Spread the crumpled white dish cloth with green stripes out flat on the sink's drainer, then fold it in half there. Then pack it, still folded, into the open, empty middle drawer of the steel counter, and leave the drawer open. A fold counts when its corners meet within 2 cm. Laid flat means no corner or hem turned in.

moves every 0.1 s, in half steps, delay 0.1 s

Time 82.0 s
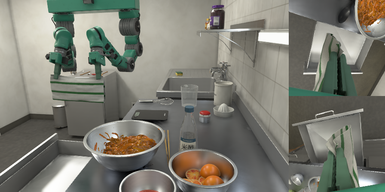C516 R386558536484594468512534593002e373547635 L446559527506593465485466407004e473549625

hold
hold
hold
hold
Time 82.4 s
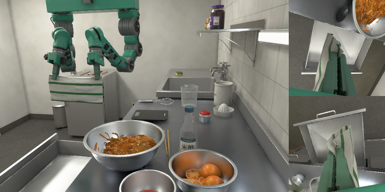C516 R386558534484594468512534593002e372547632 L445559525506593465485466407004e472549622

hold
hold
hold
hold
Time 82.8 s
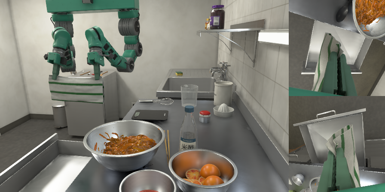C516 R386558534484594468512534593002e372547632 L445559525506593465485466407004e472549622

hold
hold
hold
hold
